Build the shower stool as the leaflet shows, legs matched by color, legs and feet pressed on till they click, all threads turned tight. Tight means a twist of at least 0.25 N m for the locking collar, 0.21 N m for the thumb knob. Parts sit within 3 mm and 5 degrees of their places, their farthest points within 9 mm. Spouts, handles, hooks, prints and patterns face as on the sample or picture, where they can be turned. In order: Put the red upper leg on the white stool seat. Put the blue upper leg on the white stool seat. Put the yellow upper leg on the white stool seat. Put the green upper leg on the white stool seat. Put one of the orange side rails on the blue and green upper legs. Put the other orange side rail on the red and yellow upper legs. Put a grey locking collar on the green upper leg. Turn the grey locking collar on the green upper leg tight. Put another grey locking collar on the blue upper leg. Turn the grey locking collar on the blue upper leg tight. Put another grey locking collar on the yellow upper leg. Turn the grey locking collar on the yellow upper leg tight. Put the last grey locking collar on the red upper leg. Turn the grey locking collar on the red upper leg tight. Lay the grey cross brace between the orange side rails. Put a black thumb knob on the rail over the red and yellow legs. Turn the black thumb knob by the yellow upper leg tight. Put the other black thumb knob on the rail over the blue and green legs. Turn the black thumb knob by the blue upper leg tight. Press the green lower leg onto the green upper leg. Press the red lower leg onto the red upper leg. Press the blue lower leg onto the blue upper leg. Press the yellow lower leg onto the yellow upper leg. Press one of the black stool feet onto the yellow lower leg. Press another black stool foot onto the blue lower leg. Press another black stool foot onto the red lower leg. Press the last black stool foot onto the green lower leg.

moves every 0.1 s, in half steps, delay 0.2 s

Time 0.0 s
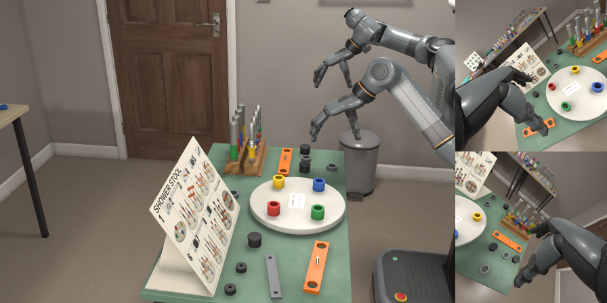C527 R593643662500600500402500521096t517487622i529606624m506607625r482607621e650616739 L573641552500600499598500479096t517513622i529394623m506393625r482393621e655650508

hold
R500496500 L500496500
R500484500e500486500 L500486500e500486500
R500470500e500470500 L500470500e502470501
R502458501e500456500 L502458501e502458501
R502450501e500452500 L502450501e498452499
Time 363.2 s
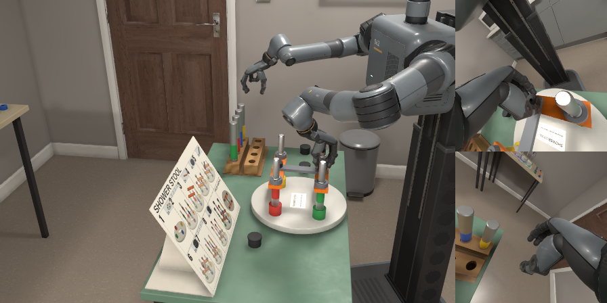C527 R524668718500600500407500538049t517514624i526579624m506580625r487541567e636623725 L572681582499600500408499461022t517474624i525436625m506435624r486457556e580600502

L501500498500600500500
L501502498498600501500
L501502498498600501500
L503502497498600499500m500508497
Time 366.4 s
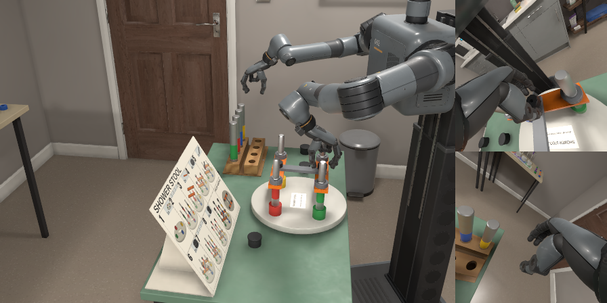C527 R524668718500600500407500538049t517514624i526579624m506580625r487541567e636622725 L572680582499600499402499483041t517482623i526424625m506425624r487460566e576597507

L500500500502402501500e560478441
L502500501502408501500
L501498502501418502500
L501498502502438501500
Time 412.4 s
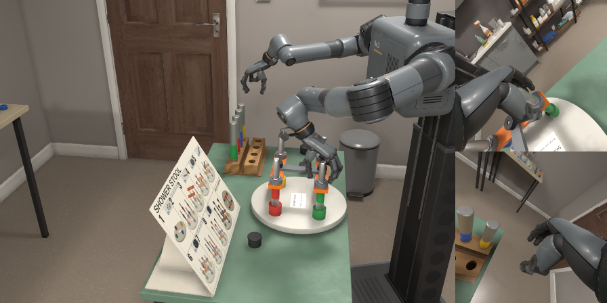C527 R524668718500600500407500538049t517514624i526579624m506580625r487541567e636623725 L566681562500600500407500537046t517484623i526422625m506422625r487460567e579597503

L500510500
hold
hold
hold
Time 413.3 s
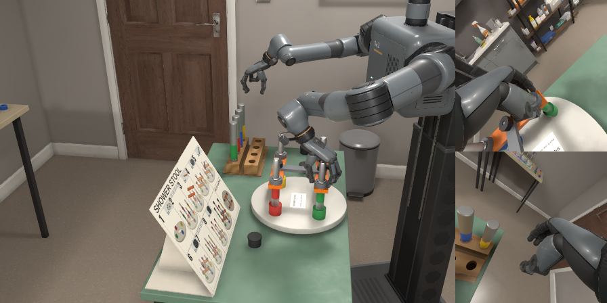C527 R524668718500600500407500538049t517514624i526579624m506580625r487541567e636623725 L567684562500600500408500540032t517477624i526429625m506427625r487460567e578599504

L500500500500528500500t504463484i499519494m500519492r500500497
L500500500500532500500t503460482i498523493m500524491r500500497
L501498498500534500500t502461482m500523491r500500497
L501500498500534500500t500464484i498522493m500521492r500500497
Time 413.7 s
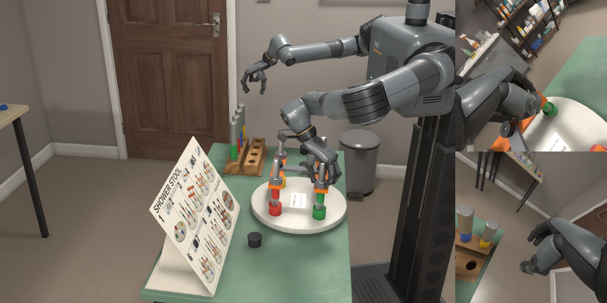C527 R524668718500600500407500538049t517514624i526579624m506580625r487541567e636623725 L566684562500600500417500556027t520473623i526430624m506428624r487460563e577599506

L498500499500534500500t498467486i499519494m500517493r500500497
L498500499500530500500t495471489i499516495m500515495
L497502497500522500500t493475491i499515496m500513496r500499497
L498500499500498500500t492476492i499515496m500512496
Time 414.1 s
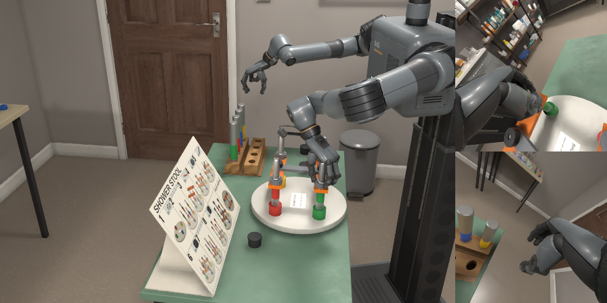C527 R524668718500600500407500538049t517514624i526579624m506580625r487541567e636623725 L567684563500600500433500574027t524473623i526430625m506430624r487460560e575599508

L500500500t491476492
Lm500513495r500499499
hold
hold
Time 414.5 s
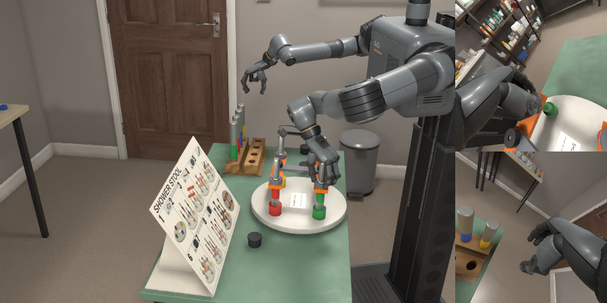C527 R524668718500600500407500538049t517514624i526579624m506580625r487541567e636623725 L567684563500600500432500574027t522474623i526430625m506430624r487459557e575599508

Lt495480494i499511497m500510497
L500498500t497492498i500504499m500504499
Lt500501500i500499500m500499500
L500498500i500499500m500499500
L500496500t499502500i500499500m500499500
L500492500t499502500i500498500m500498500
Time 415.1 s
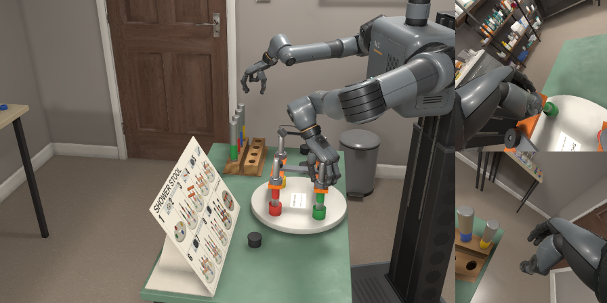C527 R524668718500600500407500538049t517514624i526579624m506580625r487541567e636623725 L567684563500600500433500574030t523475623i526429625m506428625r486458557e575599508

L500476500t499506500i500495500m500495500r500501501
L500454500t497510500i501492500m500491499r500501505
L500426500t496508500i501495500m500495500r500502506e503454490
L498404501500498500500t496504500m500498500r500501506e502422499
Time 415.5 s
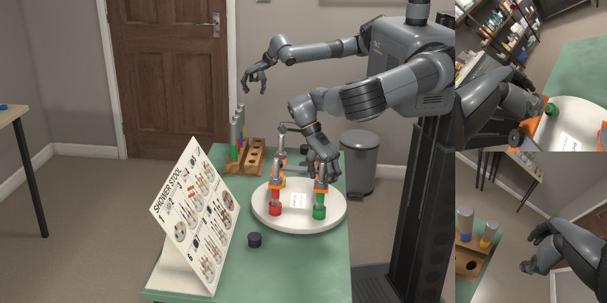C527 R524668718500600500407500538049t517514624i526579624m506580625r487541567e636623725 L566680563500600500433500575039t522480623i526425625m506424625r487458557e575598507

L489398503500494500500r500500505e506418500
L479410506501486498500t498501500r500500504e508442500
L464442508499476498500
L449472510498466499500
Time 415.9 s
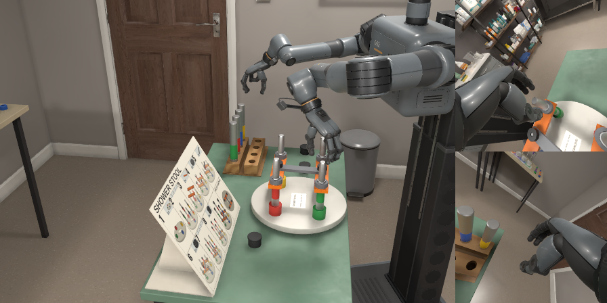C527 R524668718500600500408500538049t517514624i526579624m506580625r487541567e636623725 L565660563499600501431499573049t518486623i526421625m506420625r487460565e577584506

L444494512500462500500
L442500512500462500500
L444504512500462500500
L444504512500462500500e485508523
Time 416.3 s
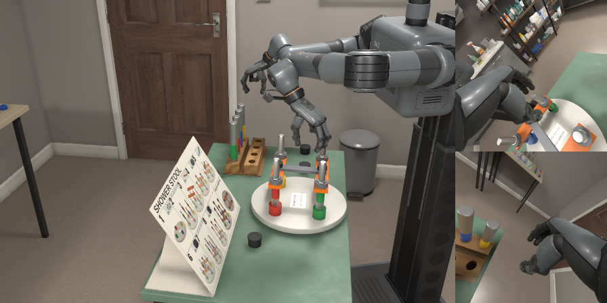C527 R524668718500600500407500538049t517514624i526579624m506580625r487541567e636623725 L554654565500600500415500553049t517486623i526421625m506420625r487460566e576581508

L447506511500462500500e484506524
L447508511499462502500
L448516511499462502500
L453520511499466502500
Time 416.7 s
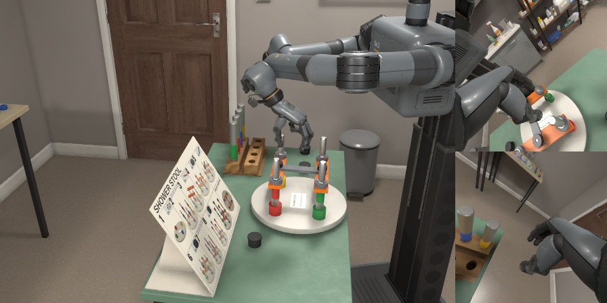C527 R524668718500600500407500538049t517514624i526579624m506580625r487541567e636623725 L542655568501600500404501526049t517486623i526421625m506420625r487460566e572583513

L462526507499476502500
L476530503501484502500
L489522501
L498506501500498500500
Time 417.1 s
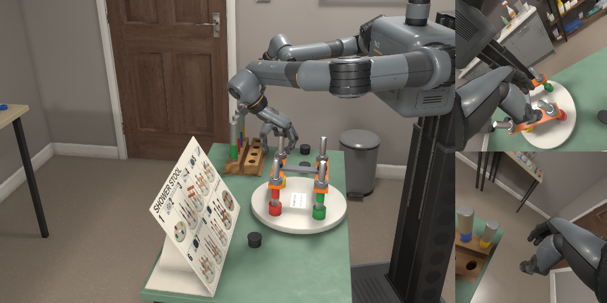C527 R524668718500600500407500538049t517514624i526579624m506580625r487541567e636623725 L533660570500600500400500504049t517486623i526421625m506420625r487460566e569587518

L502500501
hold
L501502498t500499500
L500508494t500495500i500502500m500502500
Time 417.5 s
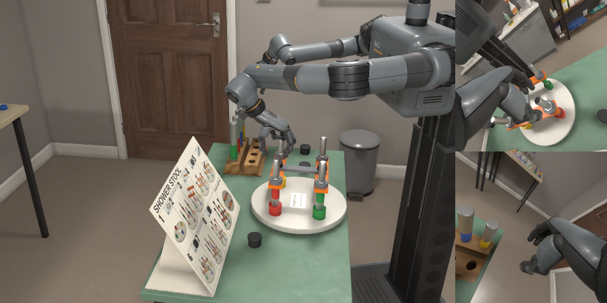C527 R524668718500600500407500538049t517514624i526579624m506580625r487541567e636623725 L532662570500600500400500502049t517486623i526421625m506420625r487460566e569589519

L501518490t500498500i500501500
L502530492t500496500i500503500m500503500e500510500
L501540496t500501500i500500499m500501500e498510506
L500544500i500499500
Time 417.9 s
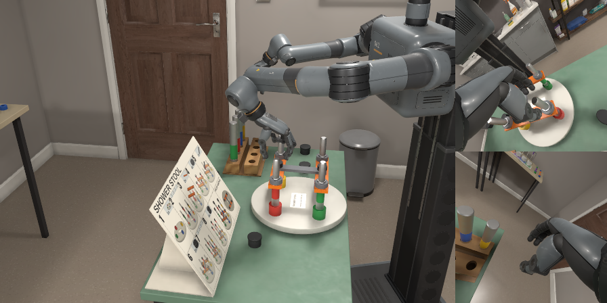C527 R524668718500600500407500538049t517514624i526579624m506580625r487541567e636623725 L533665569500600500400500502045t517483623i526422625m506422625r487460566e569590518

L499544502i500499500m500499500
L500546500
L501542498501502502500
L502536501
